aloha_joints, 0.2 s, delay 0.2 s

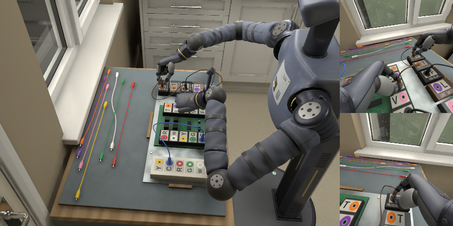R joints 42 56 -45 119 44 -61 76, 553 -185 75, 14 49 -86, 98 -22 4, 0, tips 15 39 123, 15 60 127, 7 45 63, -10 43 56, -22 42 51. L joints 55 26 -71 125 27 -79 98, 449 -61 69, 0 -54 -84, -100 1 0, 0, tips 15 -36 125, 17 -57 127, 7 -45 62, -10 -43 56, -22 -42 51. Torso joints 632. Base. Camera 445 889 977, 5 -70 -71, -100 -8 1
[0.966, 0.455, -1.239, 2.183, 0.479, -1.371, 1.706, 0.00, 0.015, -0.036, 0.125, 0.017, -0.057, 0.127, 0.007, -0.045, 0.062, -0.010, -0.043, 0.056, -0.022, -0.042, 0.051, 0.729, 0.977, -0.782, 2.072, 0.771, -1.071, 1.324, 0.00, 0.015, 0.039, 0.123, 0.015, 0.060, 0.127, 0.007, 0.045, 0.063, -0.010, 0.043, 0.056, -0.022, 0.042, 0.051, 0.632, 0.000, 0.000, 0.000]

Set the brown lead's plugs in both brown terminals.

[0.961, 0.455, -1.242, 2.179, 0.474, -1.365, 1.704, 0.00, 0.017, -0.051, 0.119, 0.018, -0.043, 0.123, 0.007, -0.045, 0.063, -0.010, -0.043, 0.056, -0.022, -0.042, 0.051, 0.721, 0.977, -0.784, 2.070, 0.766, -1.066, 1.324, 0.00, 0.018, 0.061, 0.115, 0.020, 0.036, 0.117, 0.007, 0.045, 0.064, -0.011, 0.043, 0.056, -0.022, 0.041, 0.052, 0.632, 0.000, 0.000, -0.001]
